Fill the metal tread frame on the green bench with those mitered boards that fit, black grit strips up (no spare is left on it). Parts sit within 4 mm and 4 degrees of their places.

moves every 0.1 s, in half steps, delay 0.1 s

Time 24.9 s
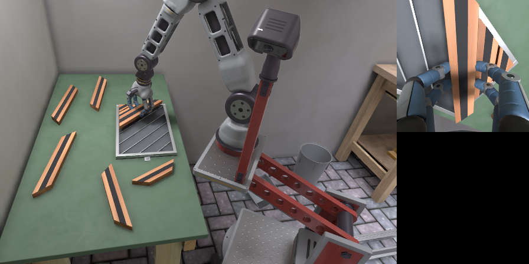C536 R451677527486599509417483553039t518473646i518528646m482528646r482473646e506536501

hold
R500502500501500501500
R500506500
R500510500501500501500
R500510500
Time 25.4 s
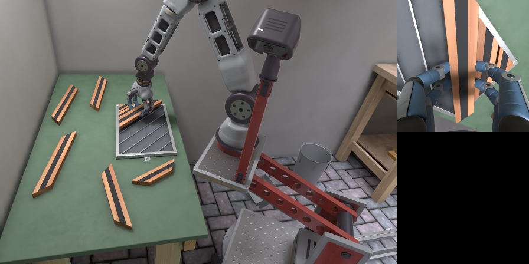C536 R451678528486598510417483553039t518473646i518528646m482528646r482473646e506536501

R501510499
R500510500
R500510500
R500510500
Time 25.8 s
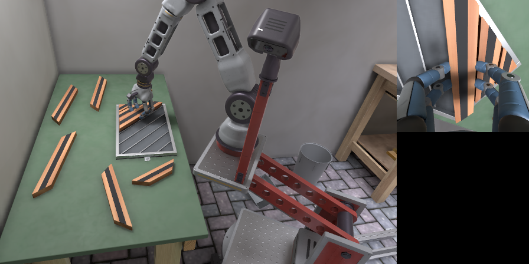C536 R451681527485598510417482553039t518473646i518528646m482528646r482473646e504537501

R501510499
R500510500
hold
hold
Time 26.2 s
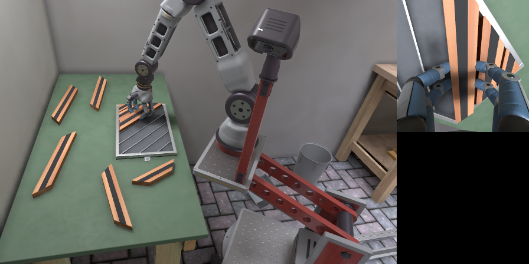C536 R451683527485598510417482553039t518473646i518528646m482528646r482473646e503538502

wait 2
R500500500t500511497i500483495m500483495r500517495
R499500499t500501500i500499500m500499500r500501500
Rt500499500i500501500m500501500r500499500
R499498499
